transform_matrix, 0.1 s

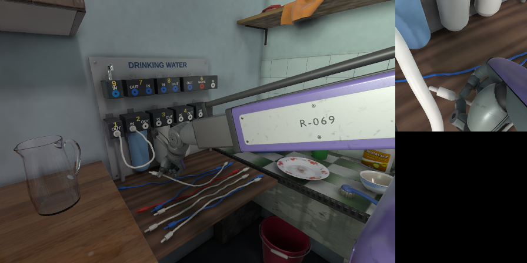R 714 127 83, 20 56 -80, 57 -73 -36, 0, tips 18 39 103, 19 55 104, 7 32 70, -8 29 64, -17 31 56. Base. Camera 128 370 462, 77 -56 -31, -60 -80 -3
matrix: 0.793 0.574 0.203 0.714 0.388 -0.733 0.558 0.127 0.469 -0.364 -0.804 0.083; gripper: 0.000; thumb: 0.018 0.039 0.103; index: 0.019 0.055 0.104; middle: 0.007 0.032 0.070; ring: -0.008 0.029 0.064; little: -0.017 0.031 0.056
base: 0.000 0.000 0.000

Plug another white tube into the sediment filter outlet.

matrix: 0.869 0.438 0.230 0.724 0.195 -0.731 0.654 0.117 0.455 -0.523 -0.721 0.105; thumb: 0.019 0.050 0.096; index: 0.022 0.043 0.095; middle: 0.007 0.033 0.070; ring: -0.008 0.029 0.063; little: -0.017 0.031 0.057
